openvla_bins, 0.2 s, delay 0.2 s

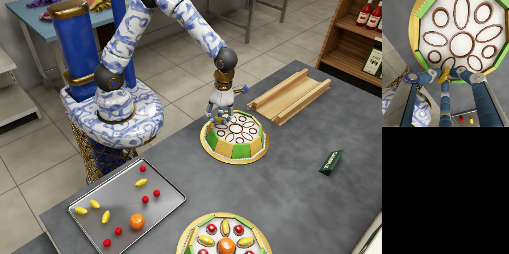R 107 -31 1100, -2 72 69, -20 68 -71, 20, tips 0 -18 147, 15 9 146, -16 9 146. Base. Camera 1675, 1 -73 -69

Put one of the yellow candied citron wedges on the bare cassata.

133 133 129 128 127 127 9 128 128 128 128 128 128 128 128 128 128 128 128
